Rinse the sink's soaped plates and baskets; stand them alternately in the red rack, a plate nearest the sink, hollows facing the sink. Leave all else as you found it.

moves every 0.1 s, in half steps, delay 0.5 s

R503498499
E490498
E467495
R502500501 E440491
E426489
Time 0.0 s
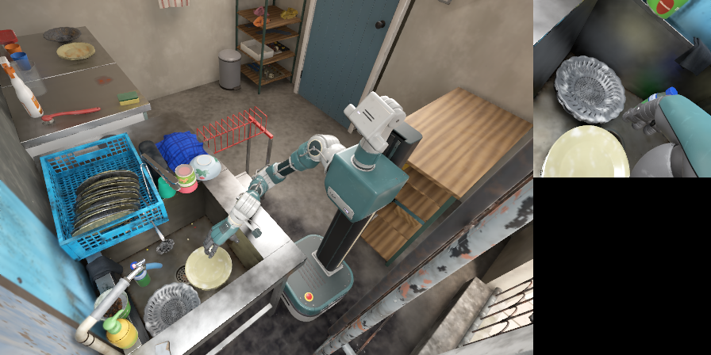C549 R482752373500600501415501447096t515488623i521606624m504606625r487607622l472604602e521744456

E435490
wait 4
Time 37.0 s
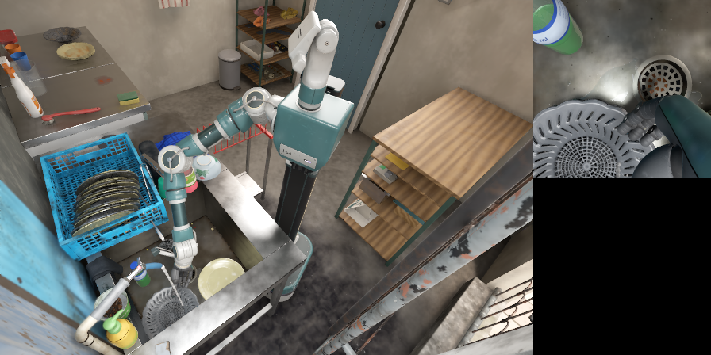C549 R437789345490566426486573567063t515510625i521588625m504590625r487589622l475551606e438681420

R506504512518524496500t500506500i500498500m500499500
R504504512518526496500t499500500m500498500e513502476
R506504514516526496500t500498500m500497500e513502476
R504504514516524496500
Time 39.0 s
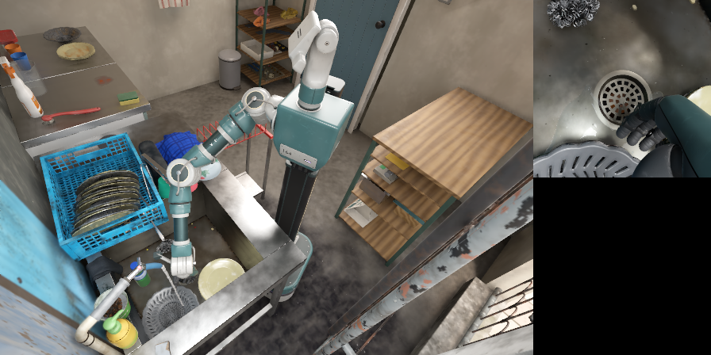C549 R437797352472586457523550584056t515511625i521582625m504582625r487583622l473586609e447686409

hold
hold
hold
hold
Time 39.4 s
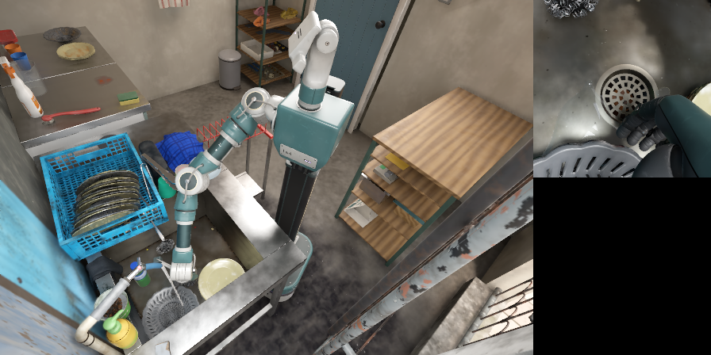C549 R437802351472586459524548584056t515511625i521582625m504583625r487583622l473586609e454691405

hold
hold
hold
hold
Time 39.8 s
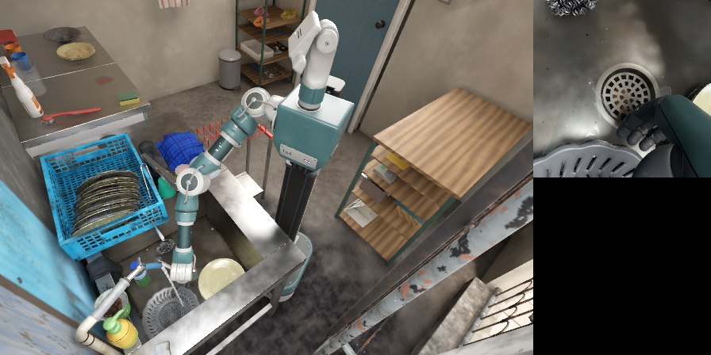C549 R437803351472586458524548584056t515511625i521582625m504583625r487583622l473586609e455692404

Ri500506500m500505500r500506500l499494501
hold
Rm500505500r500506500l499494501
Rm500503500l499494501
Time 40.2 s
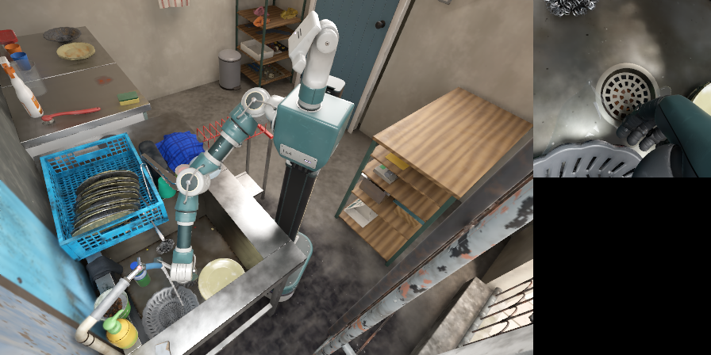C549 R437803351471586458523548584056t515511625i521582625m504583625r487583622l473586609e455692404

Rl499494501
Rl500494500
Rl500494500
Rl500494500
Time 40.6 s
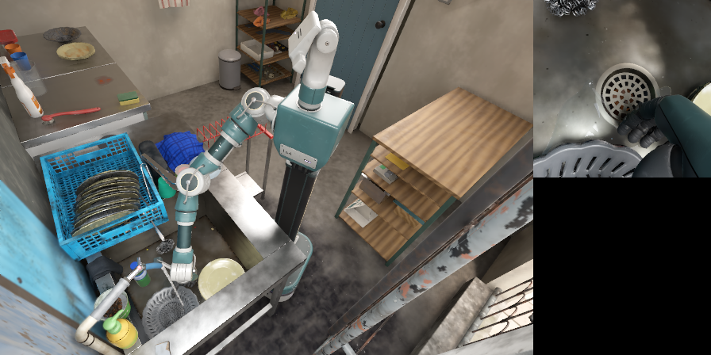C549 R437803351471586458523548584061t515511625i521588625m504587625r487588622l472581610e455692404

Rl500494500
Rl500494500
Rl500494499
Rl501494499
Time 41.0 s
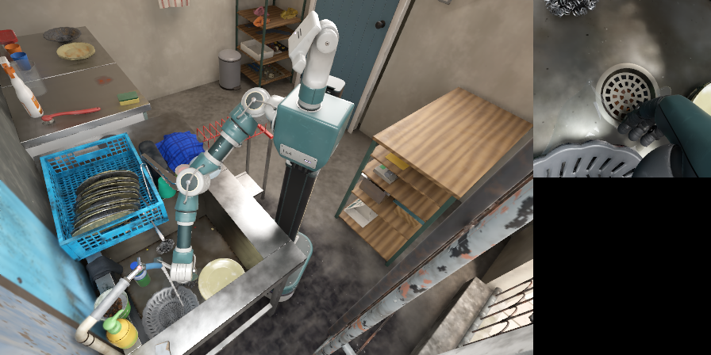C549 R437803351471586458523548584063t515511625i521588625m504589625r487590622l471573611e455692404

Rl501494499
R502496500l501494499
R502494500l501494499
R500488498500498502500l501495499
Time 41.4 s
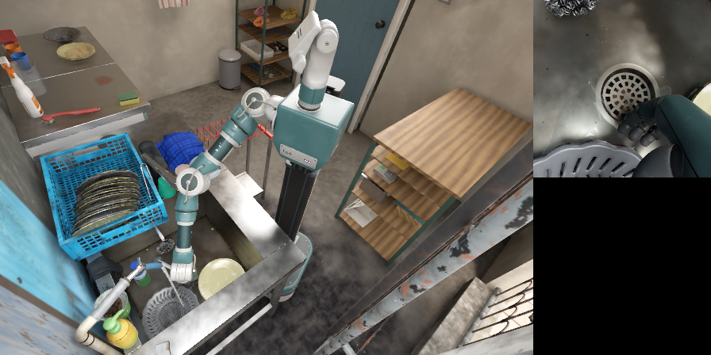C549 R437803351471586458523548584063t515511625i521588625m504589625r487590622l471566611e455692404

R500482496498498504500l502495499
R500476494496496506500
R500474492492494506500
R498474490490490506500
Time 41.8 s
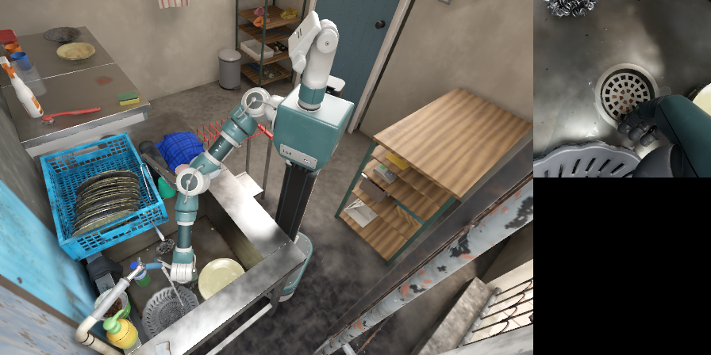C549 R437803351472586459523548584063t515511625i521588625m504589625r487590622l471560610e455692404

R498474490486486508500
R498474488482480506500l501497499
R498476486478474505500
R498478484474468505500
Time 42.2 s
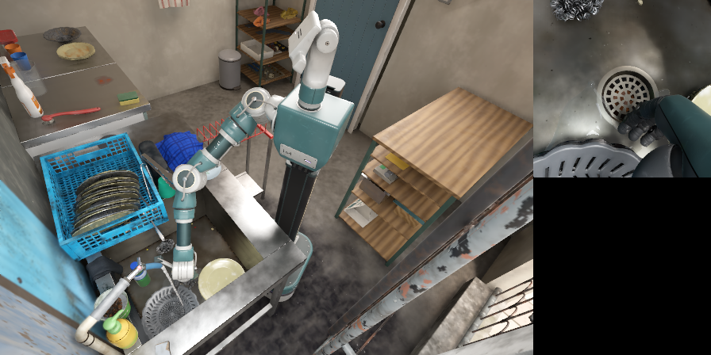C549 R437800351471586457520549585063t515511625i521588625m504589625r487590622l472559610e452689406

R498478482472462503500
R500482484476466501500
R500486488484476500500l501498500
R500492492490488500500
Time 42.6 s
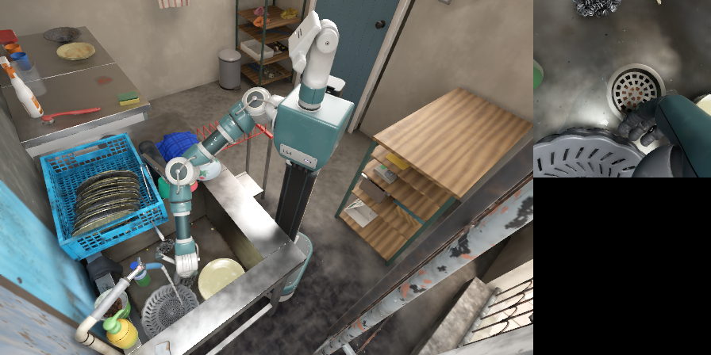C549 R437795349473579445507559581063t515511625i521588625m504589625r487590622l471558610e446685410

hold
R502498496
hold
Rt500501500i500499500m500498500r500499500l503498499
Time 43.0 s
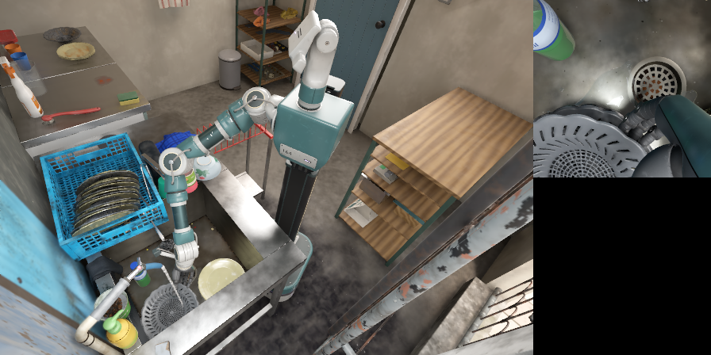C549 R437791346488568428488571569063t515511625i521588625m504589625r487590622l470558609e440681417

Rt500505500i500495500m500495500r500496500
hold
R502502496500502502500t500505500i500495500m500495500r500496500
R502502496500504502500t500505500i500495500m500495500r500496500l502499500
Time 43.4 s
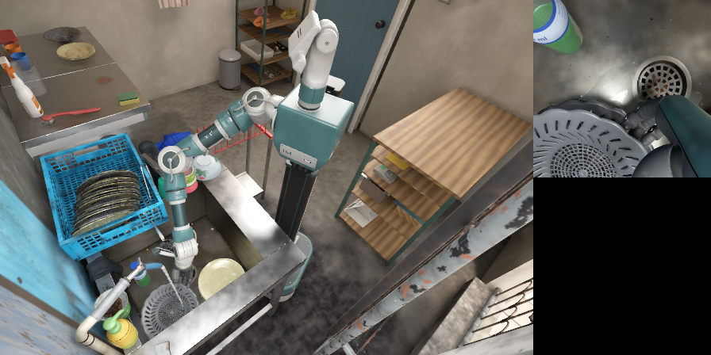C549 R437790346491567426486573567063t515511625i521588625m504589625r487590622l470558610e438681419

R502504496i500495500m500495500r500495500
R502504496500504500500t500504500i500495500m500495500r500495500
R502504494500506500500t500505500i500495500m500495500r500495500
R502502494t500505500i500495500m500495500r500495500
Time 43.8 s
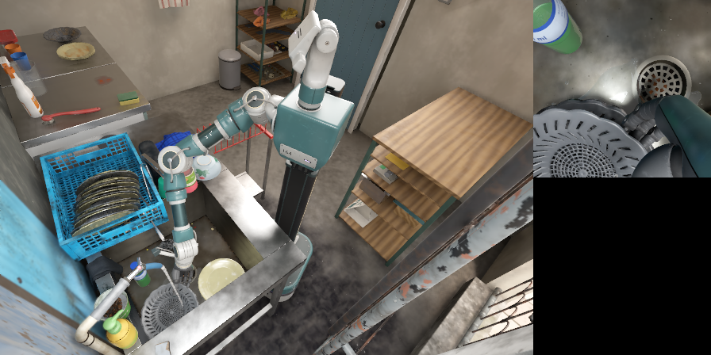C549 R437790346491567426486573567054t515515625i521584625m504585626r487586622l470558609e438681418

R502502494498506500500t500505500i500495500m500495500r500495500
R502504494t500505500i501500500m500495500r500494500
R502504494498506500500t500505500i500501500m500494500r500494500
R504502492t500505500m500494500r500494500
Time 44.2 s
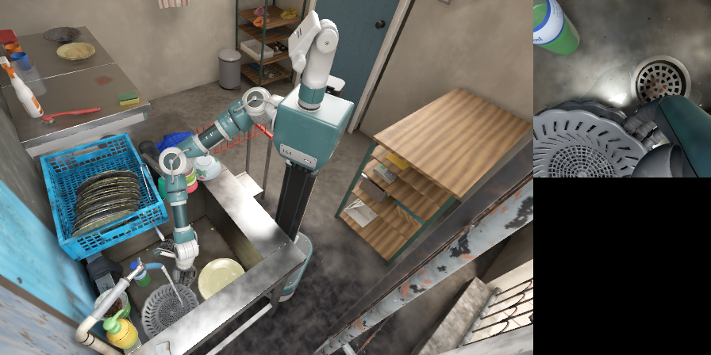C549 R437791346489567427487572568044t515520625i521578625m504579626r487581622l470559610e439682418

R504502492500506502500t499505500m500500499r500494500
R504504492t499505500r500494500
R504504492498506500500t500505500r500494500
R504504492498506500500t500505500r500499499
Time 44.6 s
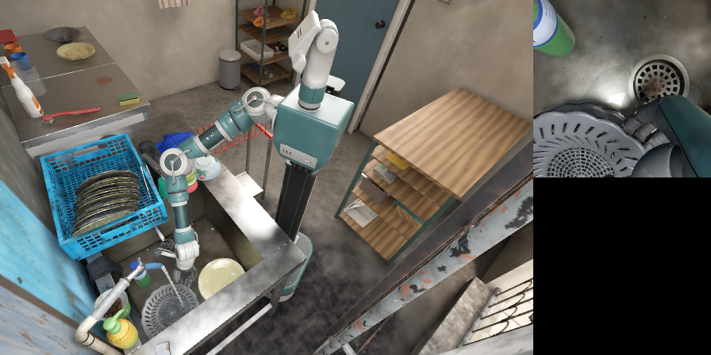C549 R437793346488567427489572568034t515526625i521576626m504573626r488574622l471558610e440683418

R504504490t500505500
R504502490498504502500t500505500r500500499
R504502490498506500500t500505500
Rt500505500
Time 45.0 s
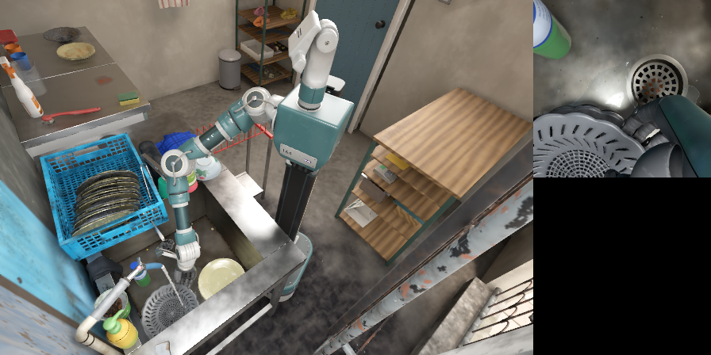C549 R438793347486568428490571569028t515531625i521576626m504573625r487568622l471558609e441683417

Ri500499500m500500501r500501500l500501500
Rt500506497i500496499m500499500r501500500l501512500
Rt502514493i500490498m500496499r500499499
Rt503523488i500485497m500492498r500496499
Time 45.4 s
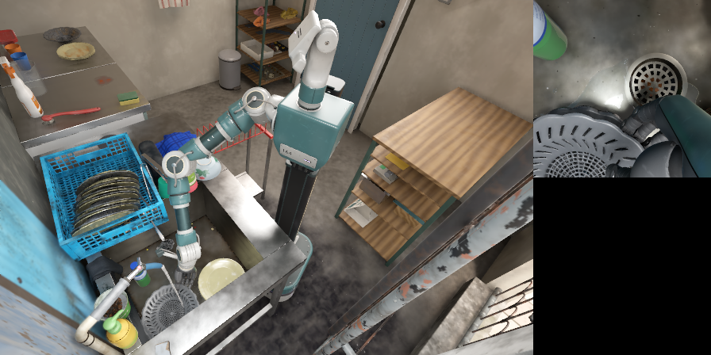C549 R438795347484568429491571570023t515537625i521576626m504573625r487568622l472559610e442684417

Rt503523488i500485497m500491498r500496499l500502499
Rt502514492l500498499
Rt501512494i499488497r500498500l500498500
Rr500498500
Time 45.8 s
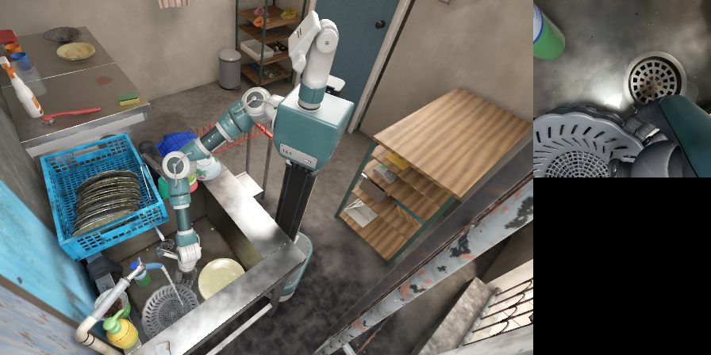C549 R438795347484568429493571570015t515544623i521575625m504573626r488570622l472565610e442685416

Rm501495498r500498500l500499500
Rt502514492i500487496m501494498r500498500l500498500
Rr500498500
hold
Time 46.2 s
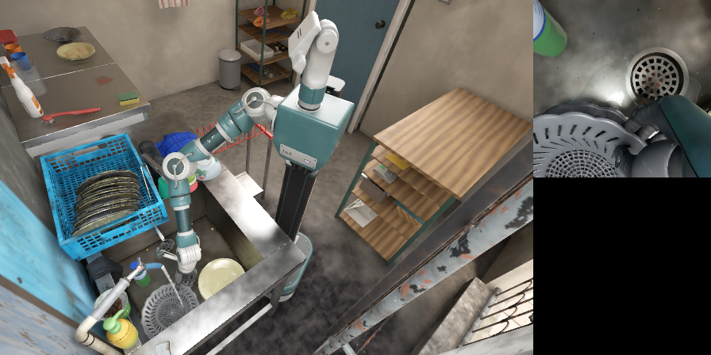C549 R438795345483568428493572569000t517556618i521568624m504567624r488566621l472569609e442685416

hold
R504490502502504500500
R506480506506508500500
R508462508512514500500
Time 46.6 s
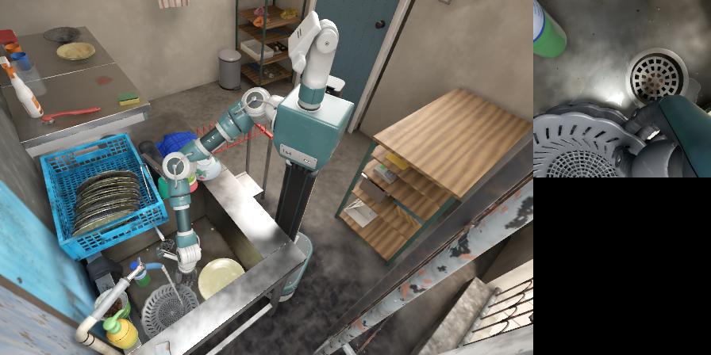C549 R438795346483568428493572569000t517556619i521568624m504567624r488565621l472568609e442685416

R510448512516518498500
R514438514516524496500e480464495
R514434516514528492500
R514428516508532484500
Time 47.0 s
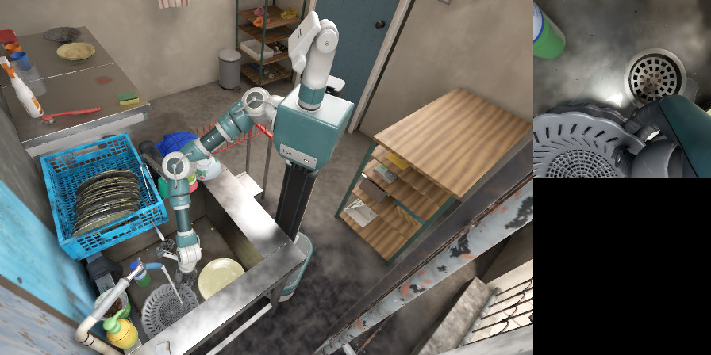C549 R438794346482568429495571570000t517556619i521568624m504567624r488564621l472567609e442685416

R514424516497536476500
R518418516489540470500
R522412513483540468500
R524406507481540466500
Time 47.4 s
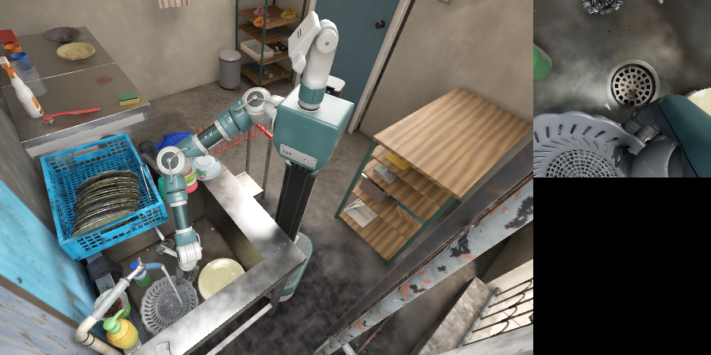C549 R440784349474576440507563577000t517556619i521568624m504566624r488564621l472567609e439679416

R528402501479538465500
R532404497477534465500t501513493e478464563
R532412497479528469500e483468554
R524432499483520476500e489476542
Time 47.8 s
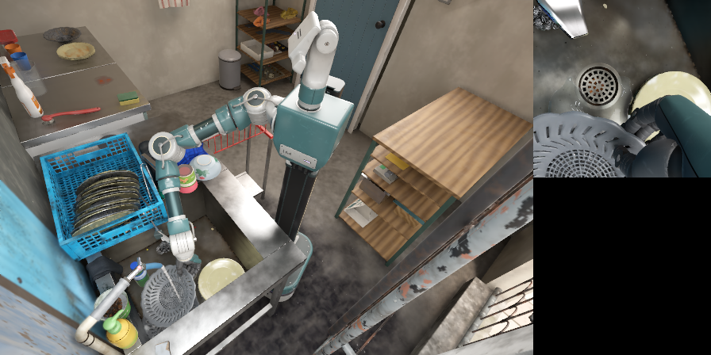C549 R443768352473579445538561570000t517556619i521568624m504566624r488564621l472567609e432671423

R518454500490514484500
R510476500
R504492498498502498500
R502500500
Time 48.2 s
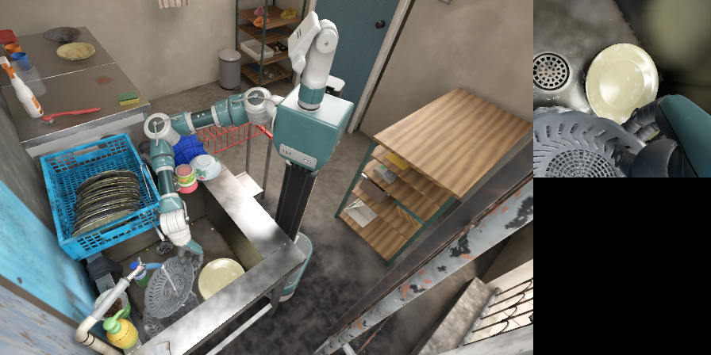C549 R449748352477577440568557547000t517556619i521568624m504566624r488564621l472567609e426664436

hold
hold
hold
hold
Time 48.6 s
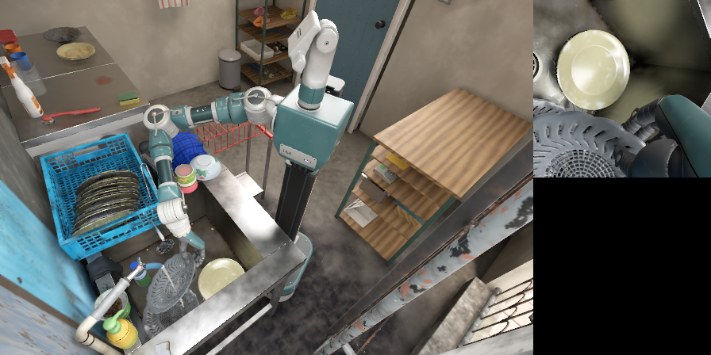C549 R452740351479575437576553537000t517556619i521568624m504566624r488564621l472567609e425660442

R504500502
hold
hold
R502498500
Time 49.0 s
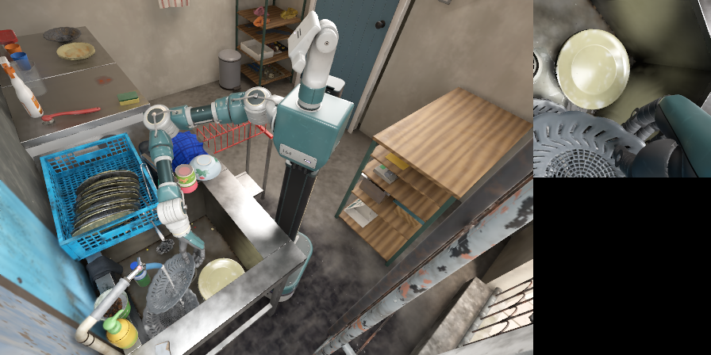C549 R451740351479575437577553537000t517556619i521568624m504566624r488564621l472567609e425660442

hold
hold
hold
hold
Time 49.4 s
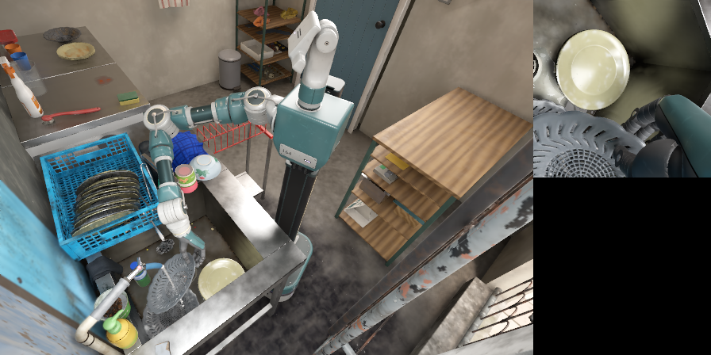C549 R452740352479575437577553537000t517556619i521568624m504566624r488564621l472567609e425661443

hold
hold
hold
hold
